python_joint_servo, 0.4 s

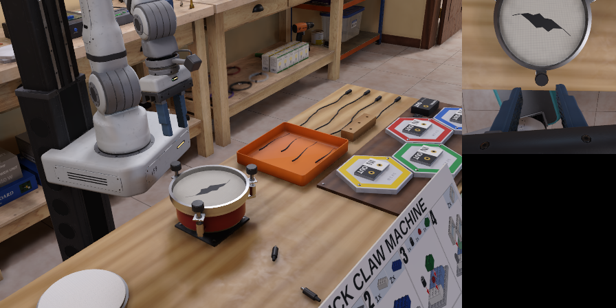R joints 33 -11 135 1 50 -22, 324 -168 214, 10 -5 -99, -20 -98 3, 40. Torso joints 419. Base. Camera 824 -1016 673, -35 80 -48, 93 37 -5
arm.servo_j([0.577, -0.197, 2.354, 0.021, 0.870, -0.388])
arm.gripper.move(0.040)
torso.move(0.419)
base.move(0.000, 0.000, 0.000)

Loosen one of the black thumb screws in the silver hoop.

arm.servo_j([0.580, -0.132, 2.338, -0.003, 0.912, -0.067])
